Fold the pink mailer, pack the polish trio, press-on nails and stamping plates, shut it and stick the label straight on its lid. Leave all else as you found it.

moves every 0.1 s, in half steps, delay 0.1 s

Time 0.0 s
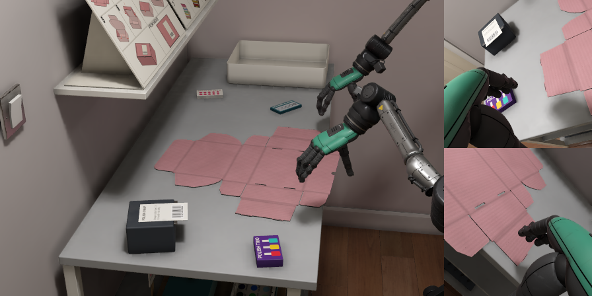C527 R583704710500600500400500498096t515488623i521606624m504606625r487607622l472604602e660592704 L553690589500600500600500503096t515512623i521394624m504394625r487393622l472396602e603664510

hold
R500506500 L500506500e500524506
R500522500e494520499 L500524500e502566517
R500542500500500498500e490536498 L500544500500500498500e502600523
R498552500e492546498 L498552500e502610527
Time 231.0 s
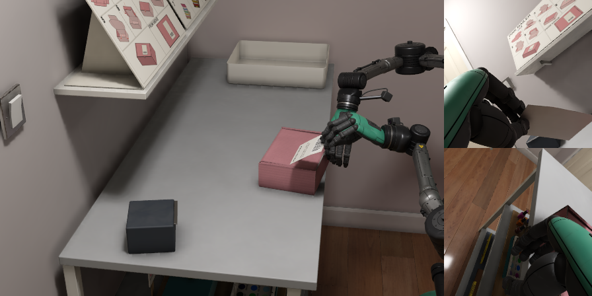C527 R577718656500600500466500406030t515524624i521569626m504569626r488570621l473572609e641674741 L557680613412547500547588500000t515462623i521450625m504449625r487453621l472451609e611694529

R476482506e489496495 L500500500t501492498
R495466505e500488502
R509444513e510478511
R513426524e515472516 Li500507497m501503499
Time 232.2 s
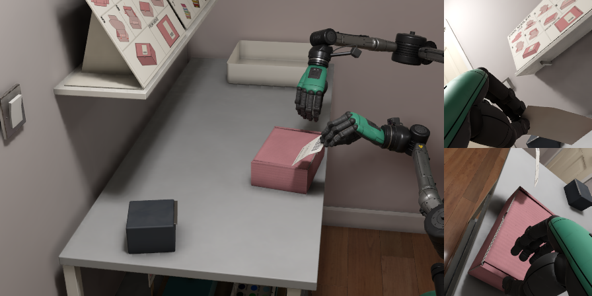C527 R558695685500600500464500407030t515524624i521569626m504569626r488570621l473572609e639666741 L557680613412547500547588500000t516462623i522451625m505449625r487453621l472451609e611693529

R449490566502502500500
R464492547
R482496524500502500500
hold
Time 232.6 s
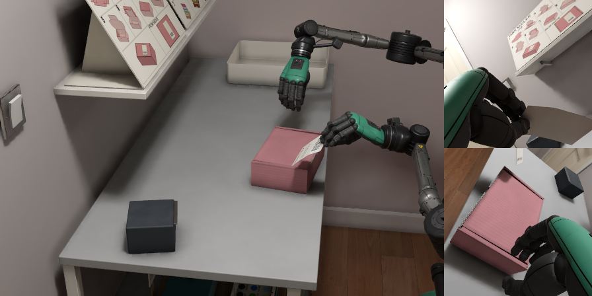C527 R548693698500600500463500407030t515524624i521569626m504569626r488570621l473572609e634664737 L557680613412547500547588500000t516462623i522451625m505449625r487453621l472451609e611693529

hold
hold
R500500500 L498500516498498500500
L493502535494496500500
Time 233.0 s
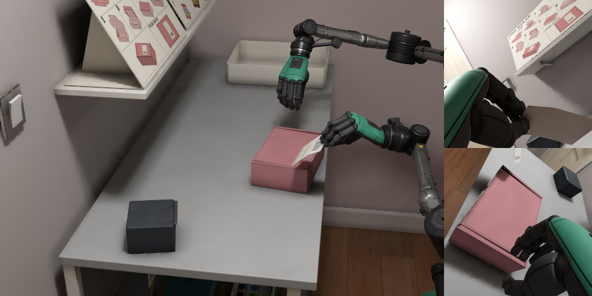C527 R548693698500600500462500407030t515524624i521569626m504569626r488570621l473572609e634664737 L557680614412547499547588500000t516462623i522451625m505449625r487453621l472451609e611693529

L488504557491494504500
L487504571488494505500e463518584
L487504579489494503500e463512590
L487504579489494503500e470508589
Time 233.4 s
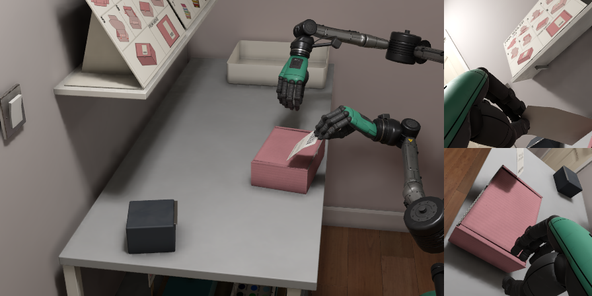C527 R548693698500600500462500407030t515524624i521569626m504569626r488570621l473572609e633664737 L554681626411544492545589496000t516462623i522451625m505449625r487453621l472451609e604697542

L485504577488494505500e476506589
L485504577488494505500e481502586
L485504579489494503500e485498585
L485504579489494503500e490494584
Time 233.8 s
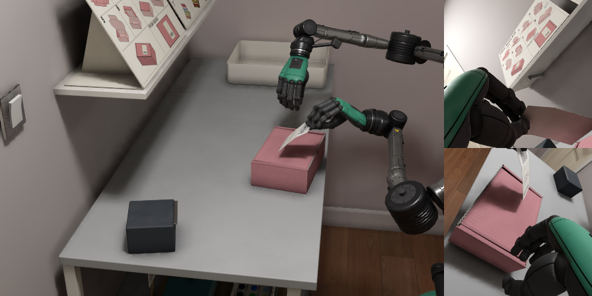C527 R548693698500600500462500407030t515524624i521569626m504569626r488570621l473572609e633664737 L550682643410540483542590491000t516462623i522451625m505449625r487453621l472451609e599699562

L485504577488494505500e496492583
L486504573488494505500e499490578
L489504561491496504500
L491504543494498500500
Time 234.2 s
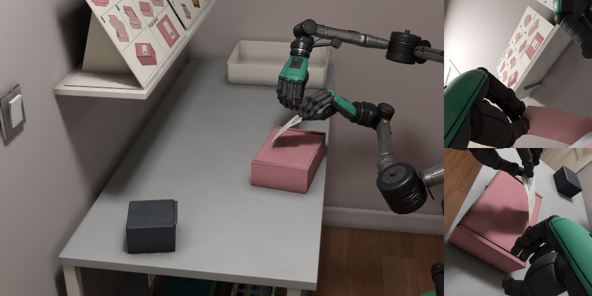C527 R548693698500600500462500407030t515524624i521569626m504569626r488570621l473572609e634663737 L547683659410535475540591485000t516462623i522451625m505449625r487453621l472451609e598697580

L497500522
L499498506500500500500
hold
hold
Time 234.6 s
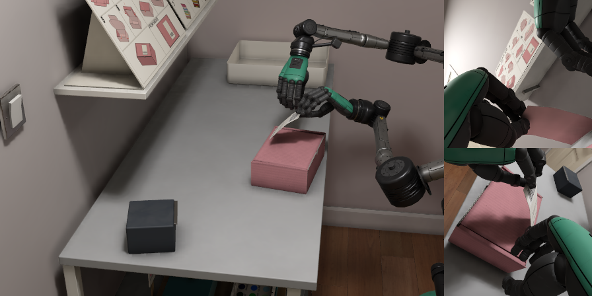C527 R548693698500600500462500407030t515524624i521569626m504569626r488570621l473572609e633664737 L546683663410535474540590484000t516462623i522451625m505449625r487453621l472451609e598696586

L500506500
L500512500t501491497
L500518498
L500522498
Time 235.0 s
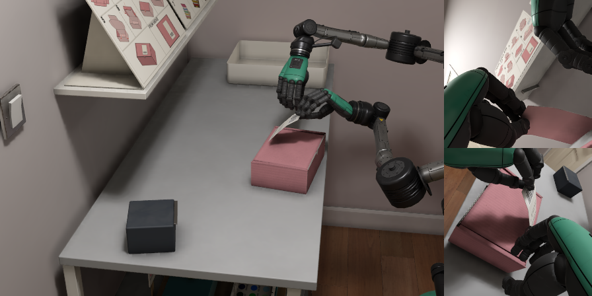C527 R548693698500600500462500407030t515524624i521569626m504569626r488570621l473572609e633664737 L546685663410535474540590484000t516462623i522451625m505449625r487453621l472451609e599697586

R499500496 L502524499498500500500
R495502486 L505526497
R484508463 L512526495499500498500
R474514440500498500500 L516526494499500496500
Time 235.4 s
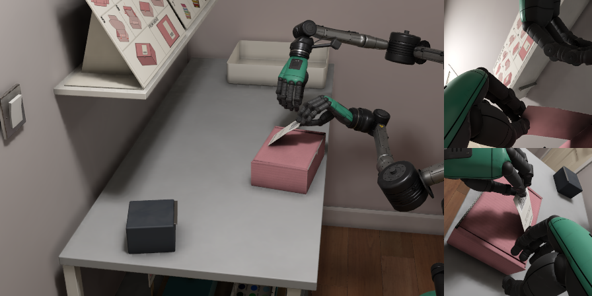C527 R547694696500600500462500407030t515524624i521569626m504569626r488570621l473572609e633664736 L547690663410535473540590483000t516462623i522451625m505449625r487453621l472451609e600699585

R466518420502496500500 L516526494498500493500e504506493
R465522409502496500500 L516526494498500493500
R463522408500496502500 L516524496498500493500
R466524413 L513526497498500493500
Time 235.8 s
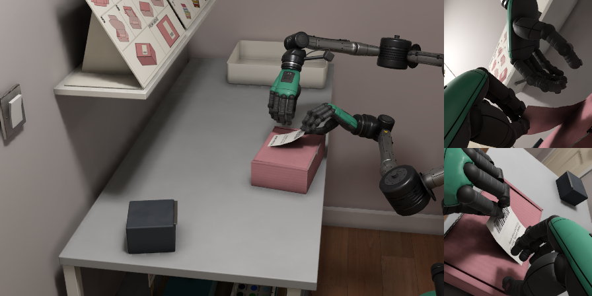C527 R540698679501600500465501406030t515524624i521569626m504569626r488570621l473572609e624665728 L550696661412538473544588481000t516462623i522451625m505449625r487453621l472451609e601701584

R473524434500498502500e469502457 L509524496498500493500
R484526457 L507522498498500493500
R492526482 L504516499498500493500
R497526495 L504510499
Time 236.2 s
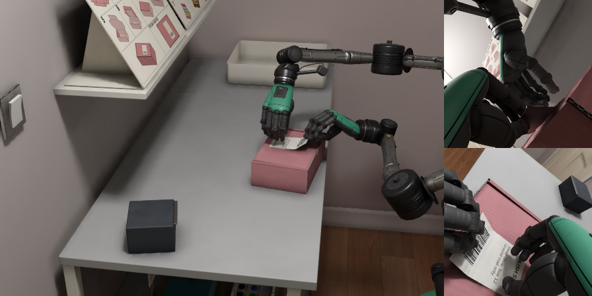C527 R535704666500600500466500406030t515524624i521569626m504569626r488570621l473572609e618666719 L552702661414542472548585480000t516462623i522451625m505450625r487453621l472451609e602703583

R500522500 L502504499
R502516500
R502516500 L500500500
hold
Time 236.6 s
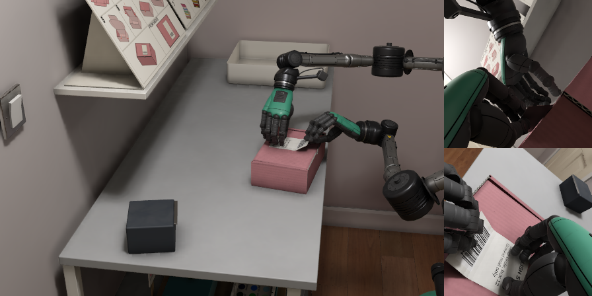C527 R534706666499600500466499406030t515524624i521569625m504569625r488570621l473572609e617668718 L553703661414543472549585479000t516462623i522451625m505450625r487453621l472451609e603704583

Rt500501500
R501516502i500501500m500501500
Lt501493498i499506498m500502500
Lt500498499i500502499m500501500
Ri501501500 Lt500501500i500499500m500499500r500499500l500499500
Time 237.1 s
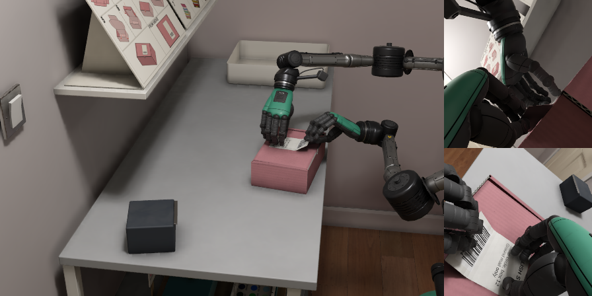C527 R534706666499600500466500406030t515524624i521569625m504569625r488570621l473572609e617668718 L553703661414543472549585479000t516462624i522451625m505450625r487453621l472451609e603704583

Lt500501500m500498500r500498500l500498500
Rt501501501m499501501 Lt500502500i500498500m500497500r500497500l500497500
Lt500503500i500497500m500497500r500497500l500497500
Rt501503500i500499500 Lt500506500i500492500m500493500r500493500l500493500
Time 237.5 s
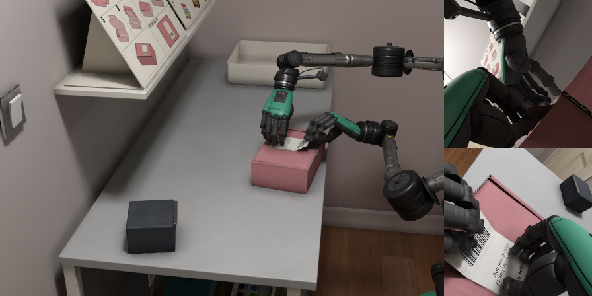C527 R534706666499600500466500406030t515524624i521569625m504569625r488570621l473572609e617668718 L553703661414543472549585479000t516464624i522449625m505448625r487451621l472449609e603704583

Rt501508498i499496499m500498499 Lt499510500i500488500m500489500r500487500l499487500
Lt498511500m500490500r500490500l500488500
Rt501506499m501499500 Lt498510500i499493500r500491501l500491500
Rt501504499i500500501 Lt498510500
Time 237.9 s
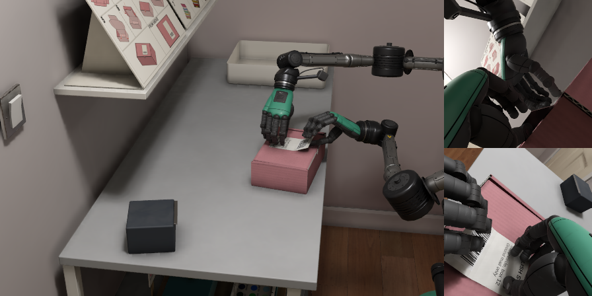C527 R534706666499600501466500406027t515525624i521567624m504568624r488570621l473572609e617668718 L553702661414543472549585479017t516470624i522439625m505438625r487440621l472437609e603704583

Rt501505499 Lt498509501r500497500
Lt498510501
Rt500502500 L500502500
Rt500500501i500503500 Lt497510501
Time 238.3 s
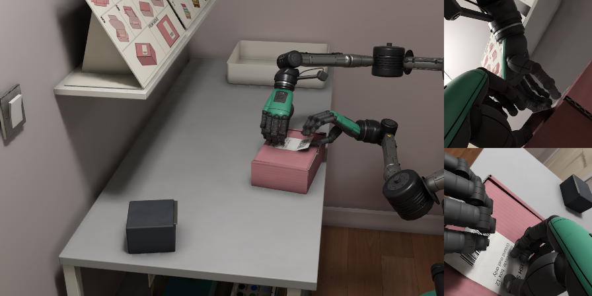C527 R534706666499600500466500406023t515528623i521565625m504567624r488570621l473572609e617668718 L553702661414543472549585480022t516473623i521436625m505436625r487436621l472433609e603704583

L498502500
Rt500499501 L498500500
Rt500498501
Ri500501501m500501501 L499500498t498506501
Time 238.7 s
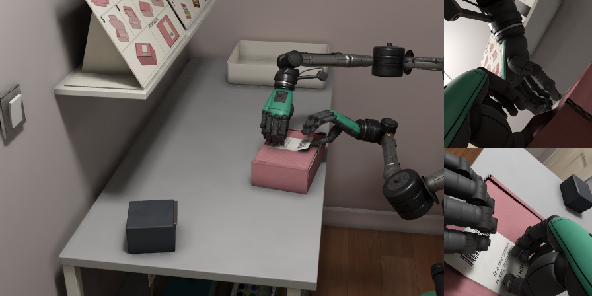C527 R534706666499600500466500406024t515528624i521567625m504568625r488570621l473572609e617668718 L552701661414543472549585479026t515476624i521436625m505436625r487436621l472433609e603703584

Lt498505501
Rt500497500 L498502500t499503501
Lt499501500
hold
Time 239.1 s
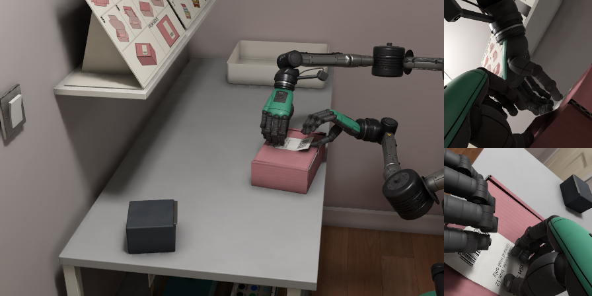C527 R534706666499600500466500406025t515528624i521567625m504567625r488570621l473572609e617668718 L552701661414543472549585479028t514479625i521436625m505436625r487436621l472433609e603703583

Lt501500500
Lt501500500
Lt501499500
L500500498
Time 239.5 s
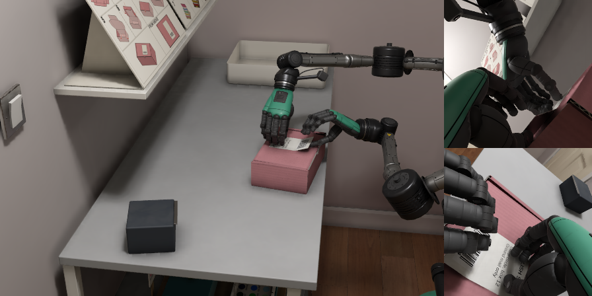C527 R534706666499600500466499406025t515527623i521567625m504567625r488570621l473572609e617668718 L552701661414543472549585479027t514477625i521436625m505436625r487436621l472433609e603703583

L505500497t501499500
L509500496t501498500
L511500497t501497500
L509500496t500496500
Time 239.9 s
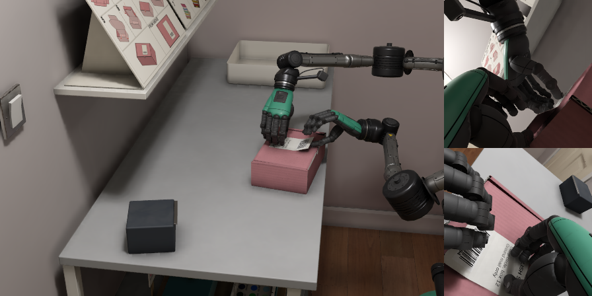C527 R534706666499600499466499406025t515527623i521567625m504567625r488570621l473572609e618668718 L554701660414543472549585479026t515476625i521436625m505436625r487436621l472433609e603704583

L507502498t500496500
Lt500497500
L500500500t500498500
hold
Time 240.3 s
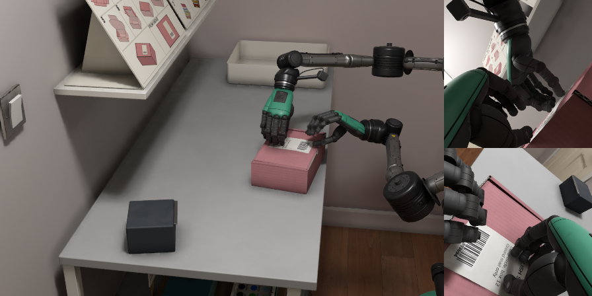C527 R534706666499600499466499406025t515527623i521567625m504567625r488570621l473572609e618668718 L556701660414543472549585479021t515472625i521436625m505436625r487436621l472433609e603704582

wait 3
L498502501
L496504501
hold
hold
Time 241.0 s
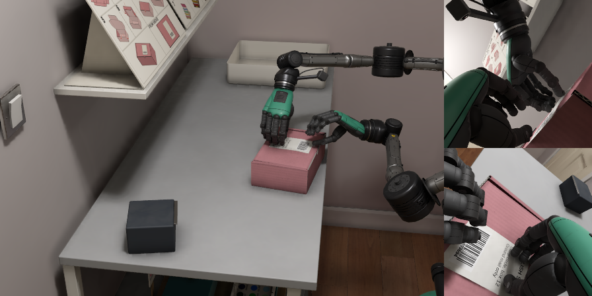C527 R534706666499600499466499406025t515527623i521567625m504567625r488570621l473572609e618668718 L555701660414543472549585479020t515471625i521436625m505436625r487436621l472433609e603704582

hold
L502494490
L509488480500500498500e507514479
L513482464e509516465
L512480450503502497500e504510451
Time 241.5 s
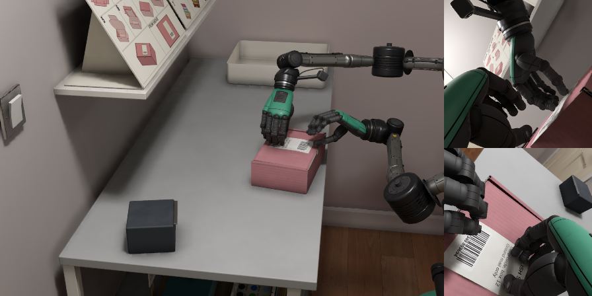C527 R534706666499600499466499406025t515527623i521567625m504567625r488570621l473572609e618668718 L556700658414543472549584479020t515471625i521436625m505436625r487436621l472433609e604705580

L500480434510506492500e511516431
R500514502 L488484423515508489500e519520414
R500504502 L481484417520510486500e518508403
R504492501 L478484414522512485500e517492397
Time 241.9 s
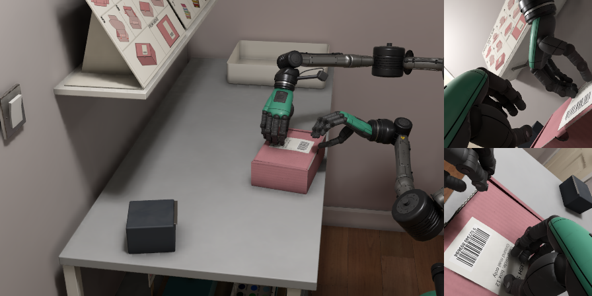C527 R534706666499600499466499406025t515527623i521567625m504567625r488570621l473572609e617668718 L557696644416550479553583483020t515471625i521436625m505436625r487436621l472433609e606709566

R517480496 L477486412522512485500e521482392
R533474490t500499501i500501500m500501500 L478486412520512484500
R542492488 L481486419520512484500
R540512487 L483486428518510486500
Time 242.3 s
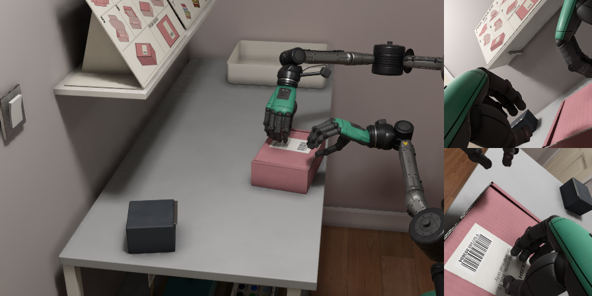C527 R538703665499600500466500406028t515525624i521568626m504568626r488570621l473572609e619667721 L552693626421561496562578490020t515471625i521436625m505436625r487436621l472433609e611706543

R522526493 L489492452513506491500
R507526498 L493496478
R500518500 L498500493
L500502500500500500500
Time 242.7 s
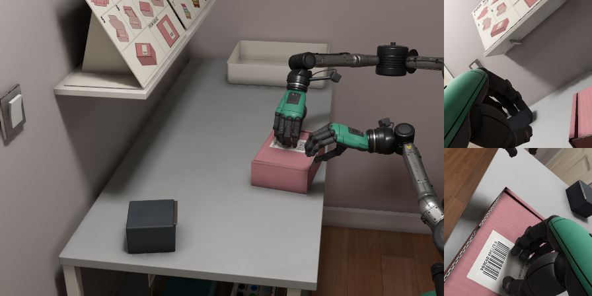C527 R543707663499600500466500406029t515524625i521569626m504569625r488570621l473572609e622669725 L550691616426567506567574494020t515471625i521436625m505436625r487436621l472433609e616700529

R500498502e500492502 L500502500
R502486500
R516476494
R532474489
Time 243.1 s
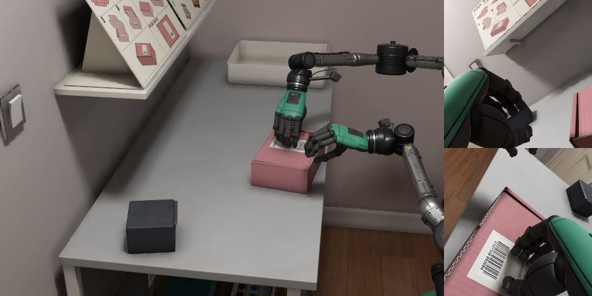C527 R543706663500600500466500406029t515525625i521569626m504569625r488570621l473572609e622668725 L550692616426567506567574494020t515471625i521436625m505436625r487436621l472433609e616701529

R540492487
R538514487
R523528491
R507528498
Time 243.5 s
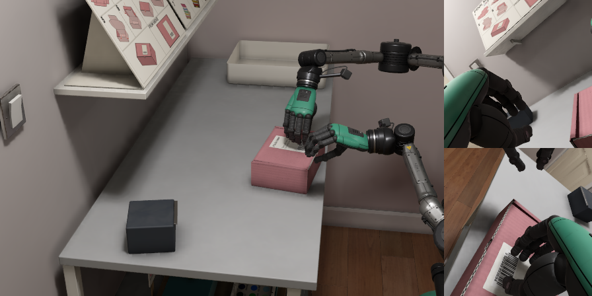C527 R551704660499600500466500406029t515525625i521569626m504569625r488570621l473572609e626668729 L550691616426567506566575494020t515471625i521436625m505436625r487436621l472433609e616700529

R500516500
R500508500
R500508500
hold
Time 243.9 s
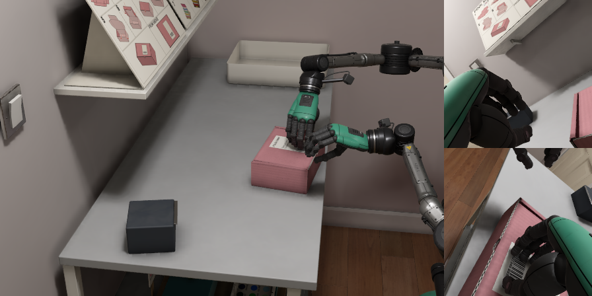C527 R552707660499600500466500406029t515525625i521569626m504569625r488570621l473572609e626670729 L550691615426567506566575494020t515471625i521436625m505436625r487436621l472433609e616700529

hold
R500496500
R498484501
R480474507
R462472513 L500498500
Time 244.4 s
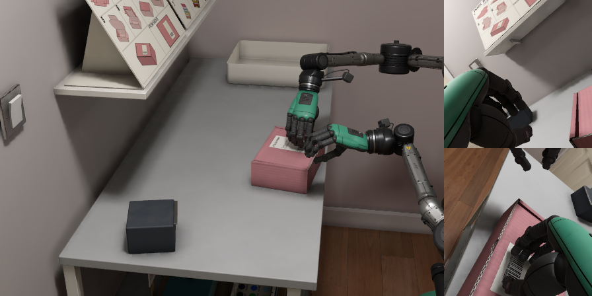C527 R551705660500600500466500406029t515525625i521569626m504569625r488570621l473572609e626669729 L550692616426567506567574494020t515471625i521436625m505436625r487436621l472433609e616701529

R437482521e468482463
R421496526e461482449
R428510523
R448522518500500500500
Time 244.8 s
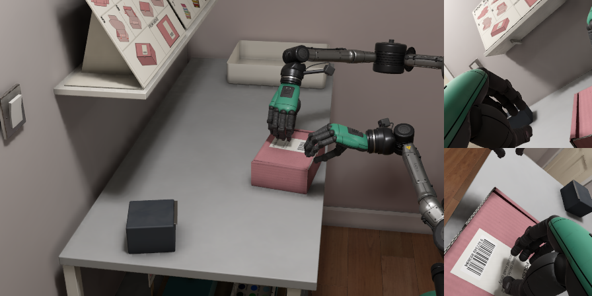C527 R537702665500600500466500406029t515525625i521569626m504569625r488570621l473572609e620666722 L550691616426567506566574494020t515471625i521436625m505436625r487436621l472433609e616700529

R473528510
R491526504
R500516502
hold
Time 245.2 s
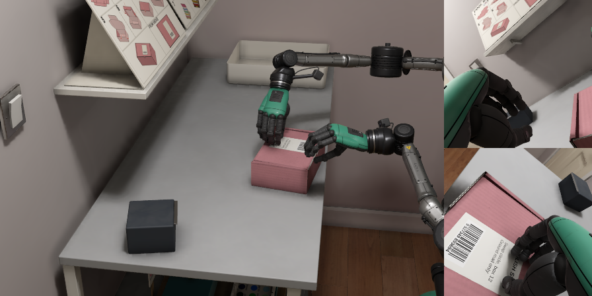C527 R532706667500600500466500406029t515525625i521569626m504569625r488570621l473572609e616667715 L550691616426567506566575494020t515471625i521436625m505436625r487436621l472433609e616700529

Rt500499500
R500510500
R500500500m499501500
R501488502t500499500
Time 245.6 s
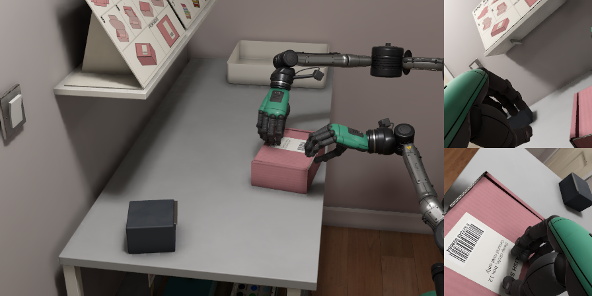C527 R532706667500600500466500406029t515525624i521569625m504569625r488570621l473572609e616667715 L550692616426567506566574494020t515471625i521436625m505436625r487436621l472433609e616700529

R502474500
R502468500
R502478499
R500492500
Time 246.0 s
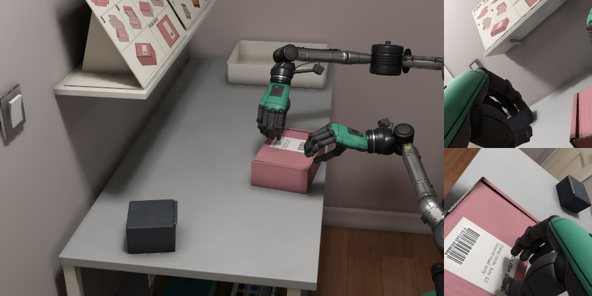C527 R532702667500600500466500406030t515524624i521569626m503570625r488570621l473572609e616665716 L550691616426567506566575494020t515471625i521436625m505436625r487436621l472433609e616700529

Rt500501500
Rm501500500
R504498501t500498500i500503500m501502500r500502500l500502500 Lt500503500i500497500m499497500r500497500l500497500
R516494512498504501500t500492500i500509500m500508500r500508500l500508500 L492496492499506496500t500508500i500492500m499491500r500491500l500491500
